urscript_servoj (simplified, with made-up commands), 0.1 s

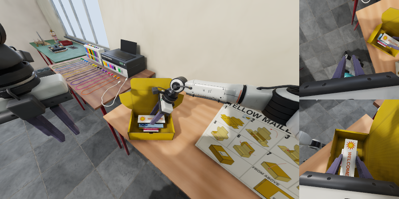R joints 85 23 -98 81 -77 60 140, 511 1 102, -1 42 -91, 100 3 0, 53. L joints 124 66 -95 133 -62 100 -72, 295 249 302, 0 0 -100, 63 -77 0, 26. Torso joints 399. Base. Camera 153 3 574, 74 3 -67, 4 -100 0
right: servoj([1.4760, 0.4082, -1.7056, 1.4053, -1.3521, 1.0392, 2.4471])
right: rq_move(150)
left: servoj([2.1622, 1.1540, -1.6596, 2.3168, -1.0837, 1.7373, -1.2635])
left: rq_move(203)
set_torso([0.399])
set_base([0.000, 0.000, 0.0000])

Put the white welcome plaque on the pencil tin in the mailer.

right: servoj([1.4423, 0.3932, -1.7369, 1.3731, -1.3589, 0.9929, 2.4201])
right: rq_move(170)
set_base([0.000, 0.000, 0.0002])
